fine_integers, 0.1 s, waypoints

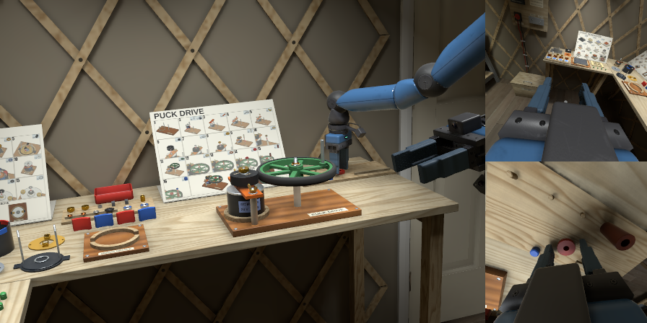R 554 -544 32, 0 0 -100, -50 -86 0, 52. L 482 403 307, 89 41 -20, 42 -91 0, 56. Base. Camera 618 1168 531, 15 -95 -26, -99 -13 -7
55433,-54407,3153,-30330,8164,-23,5154,48176,40261,30710,-21886,-4797,-17856,5600,0,0,0

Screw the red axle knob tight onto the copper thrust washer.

55414,-54374,2447,-30353,8167,-15,5154,48183,40218,30655,-21945,-4729,-17787,5600,-64,-60,-3
